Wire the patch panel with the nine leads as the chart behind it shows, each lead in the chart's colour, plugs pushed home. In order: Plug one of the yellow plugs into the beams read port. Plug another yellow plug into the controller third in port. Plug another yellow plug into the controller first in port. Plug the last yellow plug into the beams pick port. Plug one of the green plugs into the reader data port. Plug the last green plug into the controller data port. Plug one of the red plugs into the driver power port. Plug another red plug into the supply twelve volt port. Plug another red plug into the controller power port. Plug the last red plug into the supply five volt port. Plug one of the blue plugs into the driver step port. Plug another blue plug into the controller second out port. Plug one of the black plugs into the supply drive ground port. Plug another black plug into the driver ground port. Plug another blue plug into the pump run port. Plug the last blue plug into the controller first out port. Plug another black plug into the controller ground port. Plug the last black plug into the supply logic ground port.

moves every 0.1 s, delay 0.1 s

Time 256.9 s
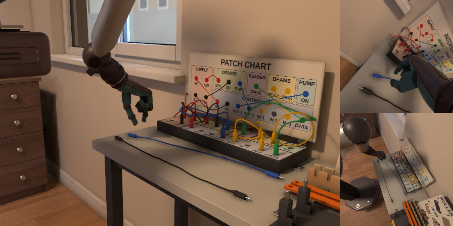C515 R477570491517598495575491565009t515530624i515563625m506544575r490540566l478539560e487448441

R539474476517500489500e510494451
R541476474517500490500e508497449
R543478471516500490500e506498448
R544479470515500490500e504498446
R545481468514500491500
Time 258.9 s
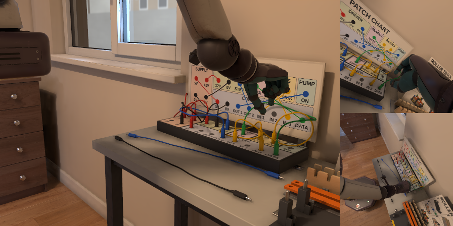C515 R556547434534590527570457557009t515530624i515563625m506544575r490540566l478539560e482436382

R514528481482500512500
R510534485482500511500
R507540488483500511500
R503545491486500509500
R502546494489500507500e518529518
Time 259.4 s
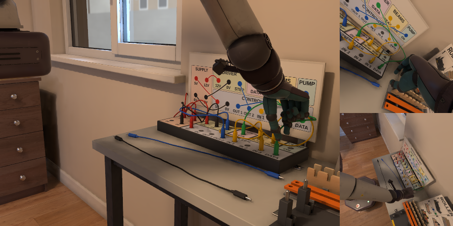C515 R562561424516599501575487565009t515530624i515563625m506544575r490540566l478539560e487441388

R500541497492500504500
R499533499
R499520500498500501500
hold
hold
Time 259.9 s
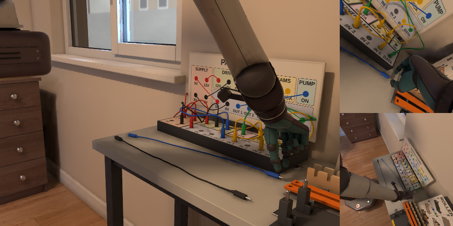C515 R562578422509599490575500566009t515530624i515563625m506544575r490540566l478539560e493453392

hold
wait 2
R498499500
R498499501
hold
hold
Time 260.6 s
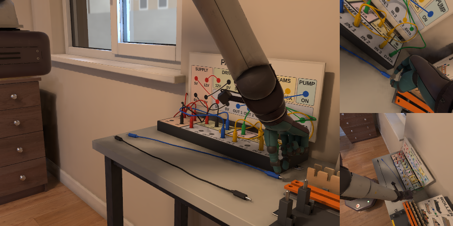C515 R562579422509599490575500566009t515530624i515563625m506544575r490540566l478539560e493453393

hold
R498504499
R497509498
R497512498
R498511499
R498507500
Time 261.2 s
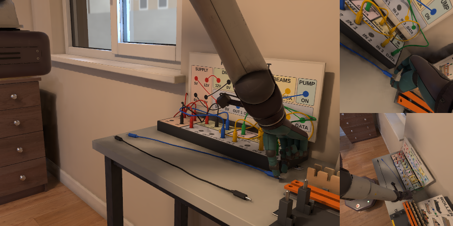C515 R562582422509599490575500566009t515530624i515563625m506544575r490540566l478539560e493456391

R496503499
R495499497
R493499495
R490499495
R488499495
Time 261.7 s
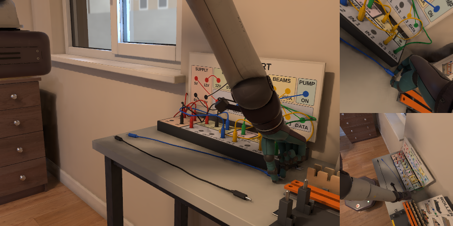C515 R561583421509599490575500566009t515530624i515563625m506544575r490540566l478539560e493457390

R485499500
R482500507
R479499512
R479499515t500503500i500497501
R481499511t501508498i501494499m500500499r500500499l501500499
